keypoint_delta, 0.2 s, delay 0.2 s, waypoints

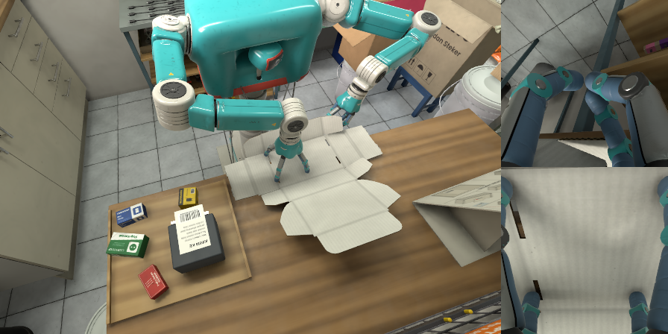R 94 675 436, 1 100 0, 88 -1 -47, 126, tips 0 -72 123, 73 0 123, 0 73 123, -73 0 123. L 290 696 617, -32 93 -16, 83 36 43, 88, tips 0 10 123, 11 0 123, 0 -91 113, -11 0 123. Base. Camera 1488, -3 85 53, 100 4 0

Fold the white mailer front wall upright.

R500508503505499492490501501t500502501i495500502m500498501r500500500 L500469465540497520521526509t500500500i500500500m500493493r500500500 B501500500
